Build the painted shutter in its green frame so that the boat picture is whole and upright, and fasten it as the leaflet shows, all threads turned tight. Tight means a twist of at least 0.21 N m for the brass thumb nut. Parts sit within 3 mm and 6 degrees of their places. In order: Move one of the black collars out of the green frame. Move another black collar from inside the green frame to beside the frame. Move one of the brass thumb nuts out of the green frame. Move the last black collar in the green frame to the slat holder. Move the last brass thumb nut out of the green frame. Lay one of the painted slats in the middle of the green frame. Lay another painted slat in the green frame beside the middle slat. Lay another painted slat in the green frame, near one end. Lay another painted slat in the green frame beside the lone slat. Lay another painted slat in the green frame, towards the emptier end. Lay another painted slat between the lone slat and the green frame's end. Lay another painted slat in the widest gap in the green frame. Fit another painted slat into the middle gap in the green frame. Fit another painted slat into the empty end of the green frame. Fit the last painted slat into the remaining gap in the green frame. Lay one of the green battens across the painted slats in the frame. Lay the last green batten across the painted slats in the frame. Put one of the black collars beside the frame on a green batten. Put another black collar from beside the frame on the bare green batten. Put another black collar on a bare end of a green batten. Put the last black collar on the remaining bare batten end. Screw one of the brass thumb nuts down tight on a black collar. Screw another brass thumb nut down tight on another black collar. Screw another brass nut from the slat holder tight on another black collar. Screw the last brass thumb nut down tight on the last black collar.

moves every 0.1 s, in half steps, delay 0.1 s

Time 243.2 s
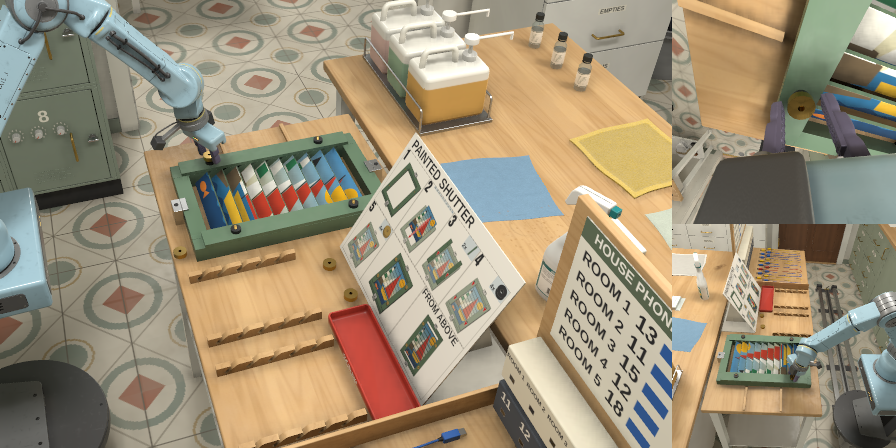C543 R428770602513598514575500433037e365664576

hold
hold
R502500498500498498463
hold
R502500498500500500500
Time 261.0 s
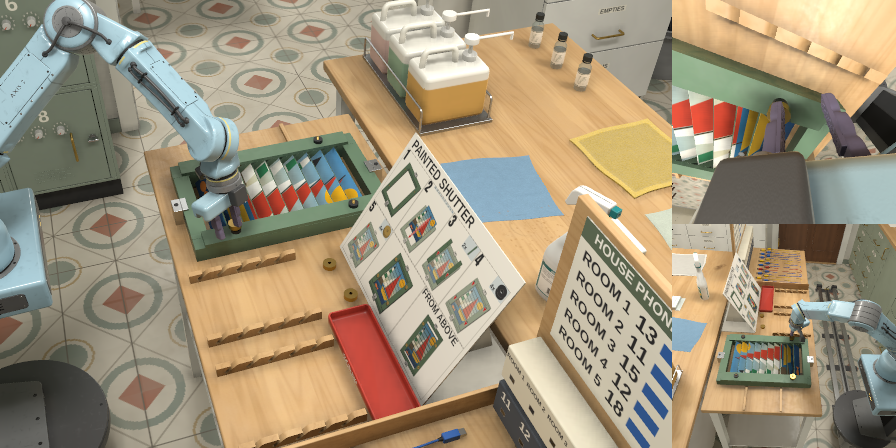C543 R451767538516598488438500421038e380675576

R491512522
R504512526
R518512521
R526512512
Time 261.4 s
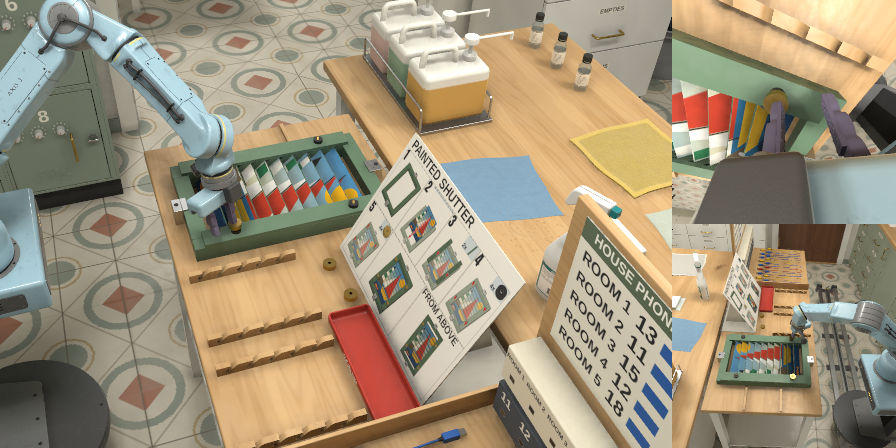C543 R450767541516598487438499422038e379676579

R526512496
R519512483
R508512474
R493512471
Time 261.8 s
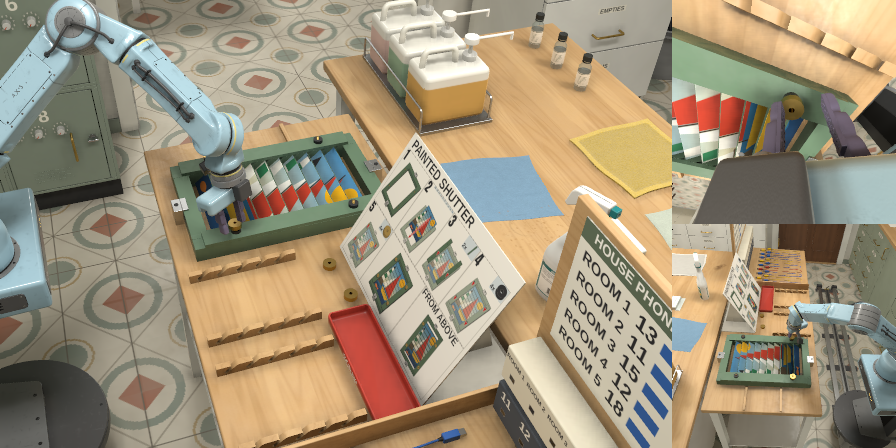C543 R454767541515598488438500421038e382677577

R482512475
R475512486
R476512500
R480512513
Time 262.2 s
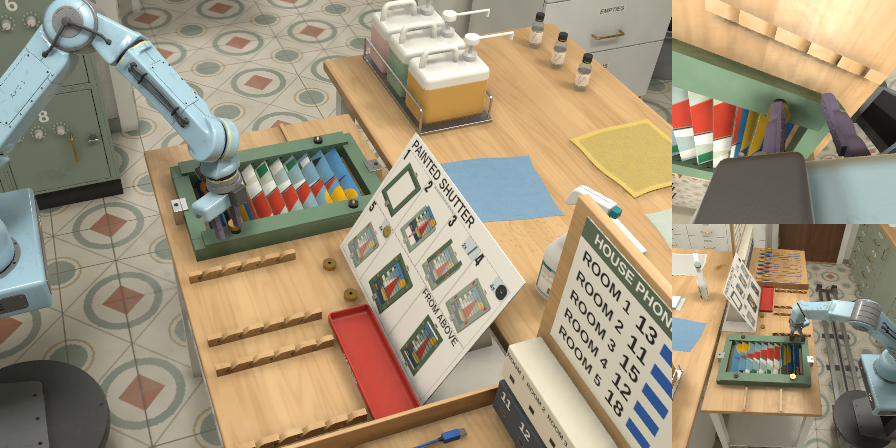C543 R451767537516598488438500421038e380675575

R491512522
R504512526
R518512521
R528512512
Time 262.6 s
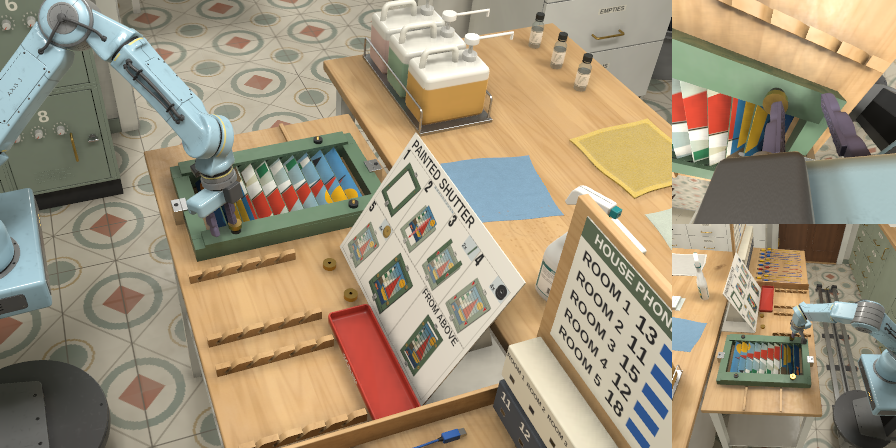C543 R450767541516598487438499422038e379676578

R525512502
hold
hold
hold
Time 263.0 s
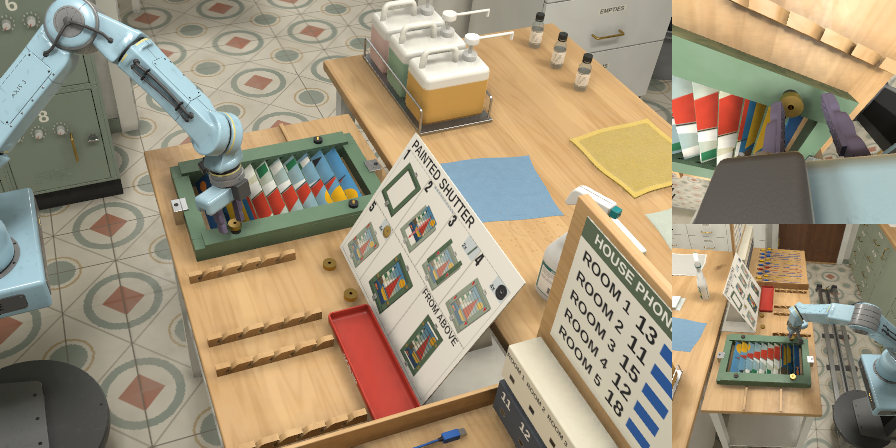C543 R453767542515598487438499421038e380677578

R511510490500486498500
R513510482500472498500e514494473
R508510474500468500500
R497510472498466500500
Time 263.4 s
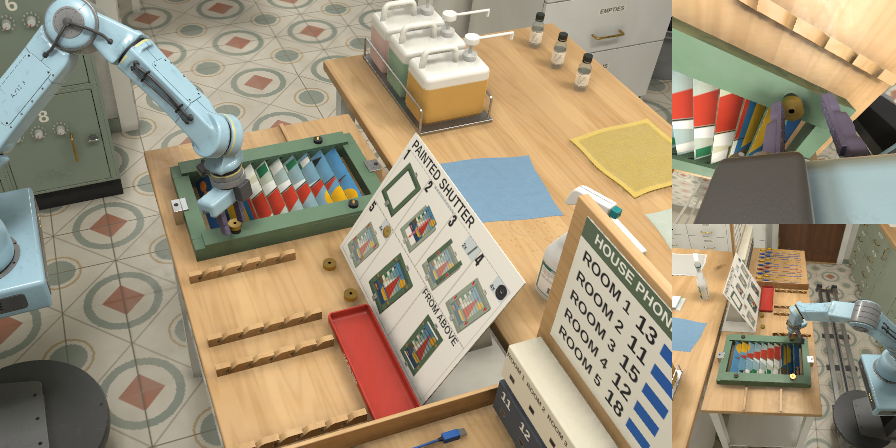C543 R454767541517598490449500414038e382675573

R488510474498468498500
R479510481498468498500
R477510494498468500500
R477510508496468503500
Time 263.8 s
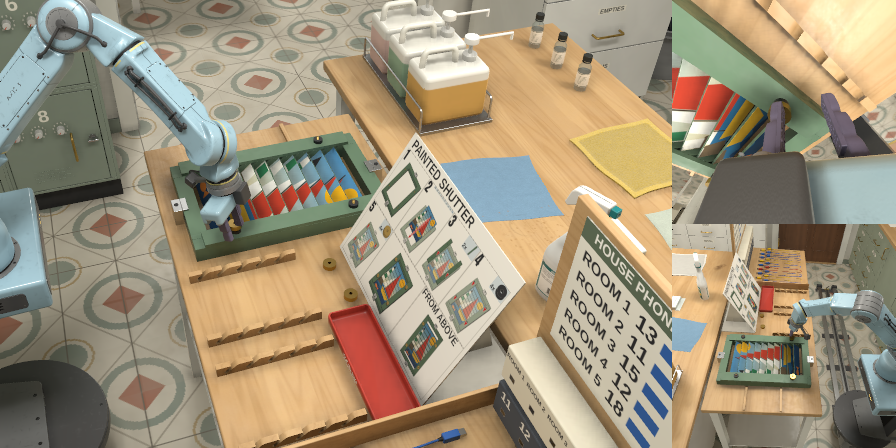C543 R452767538520598495472501404038e380669566

R487510520498466502500
R497510529500466502500
R507510531500466502500
R513510530500468502500
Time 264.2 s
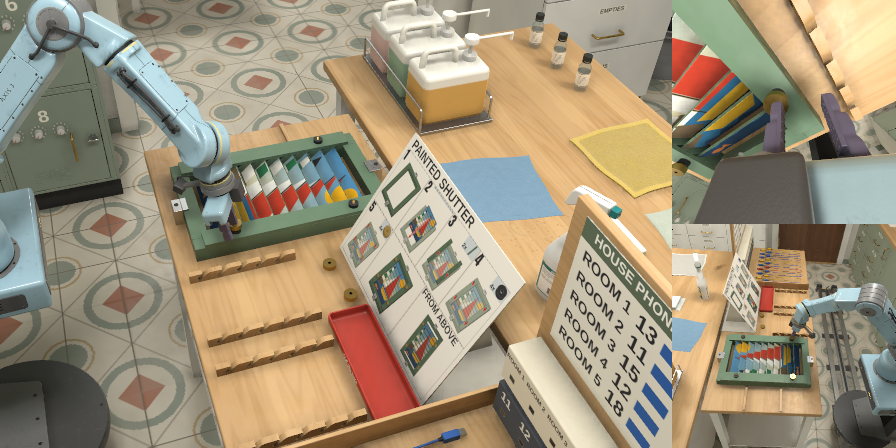C543 R450767540520598498496499400038e379667562

R506504525500480502500
R496498523
R493500519
R497504509
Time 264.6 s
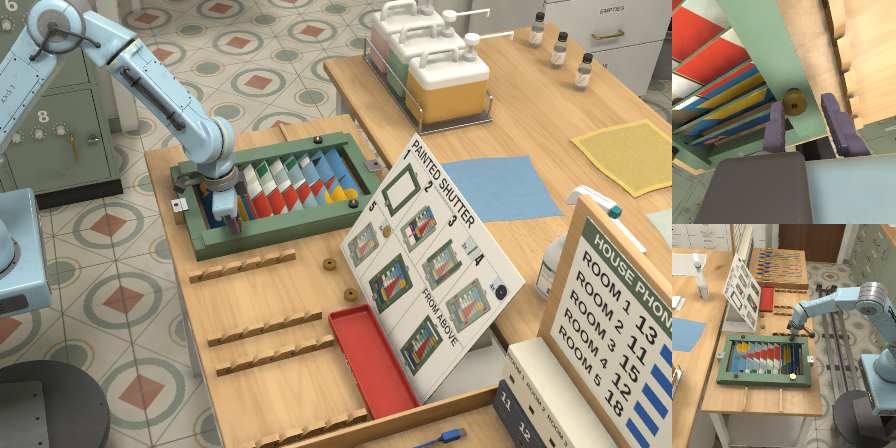C543 R451767546519598501509499400038e379666562

R500512502
R500516500
R501512494
R500506490
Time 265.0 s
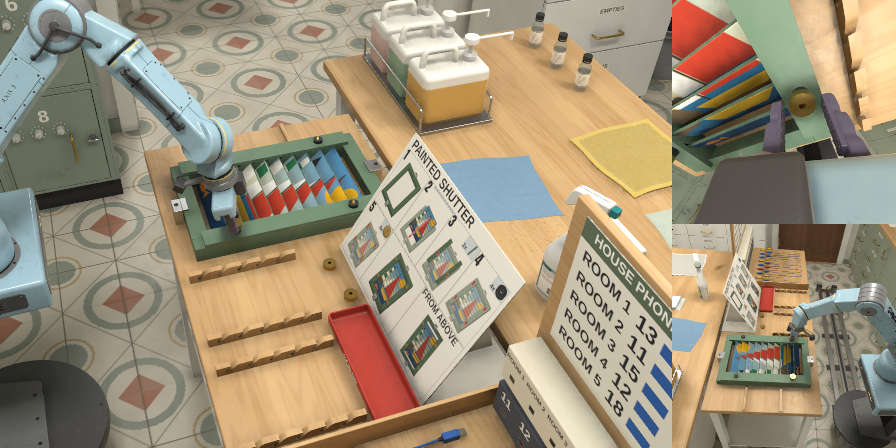C543 R451770546519598501508499400038e380667562

hold
hold
hold
R500502498500500500463
hold
